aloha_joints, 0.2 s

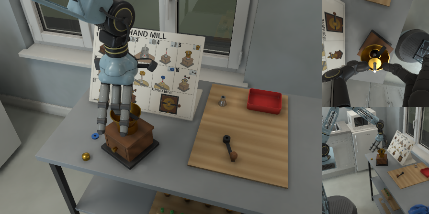R joints -33 34 -44 105 29 53 144, 694 1 193, 0 1 -100, -98 -21 0, 34, tips 0 -30 158, 30 125 157, 0 27 160, -30 125 157. Torso joints 520. Base. Camera 107 -351 769, 70 28 -66, 35 -94 -3
[-0.576, 0.588, -0.766, 1.838, 0.509, 0.925, 2.511, 0.23, 0.000, -0.030, 0.158, 0.030, 0.125, 0.157, 0.000, 0.027, 0.160, -0.030, 0.125, 0.157, 0.520, 0.000, 0.000, 0.000]

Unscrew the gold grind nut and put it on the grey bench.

[-0.573, 0.594, -0.761, 1.843, 0.518, 0.912, 2.505, 0.20, 0.000, -0.028, 0.157, 0.030, 0.123, 0.159, 0.000, 0.023, 0.158, -0.030, 0.123, 0.159, 0.520, 0.000, 0.000, 0.000]
